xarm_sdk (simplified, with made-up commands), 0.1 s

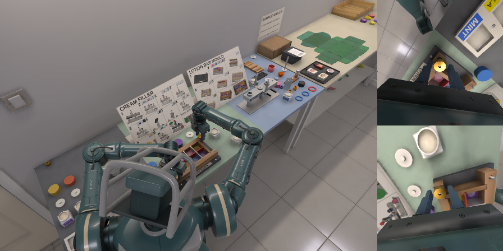R 535 -269 73, 0 0 -100, -93 -37 0, 38. L 321 -90 76, 0 0 -100, 64 77 0, 38. Base. Camera -265 -69 1056, 67 -12 -73, -22 -97 -5
right.set_servo_cartesian([535.2, -269.5, 73.4, 179.7, 0.0, -68.2])
right.set_gripper_position(295)
left.set_servo_cartesian([321.0, -90.1, 75.8, -179.8, 0.0, 140.4])
left.set_gripper_position(296)
base.move(0.0, 0.0, 0.0)

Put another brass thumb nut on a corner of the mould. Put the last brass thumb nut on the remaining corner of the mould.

right.set_servo_cartesian([534.6, -267.0, 79.9, 179.9, -0.1, -67.5])
right.set_gripper_position(318)
left.set_servo_cartesian([321.0, -86.7, 81.8, -179.8, 0.0, 140.6])
left.set_gripper_position(319)
base.move(0.0, -0.1, 0.0)
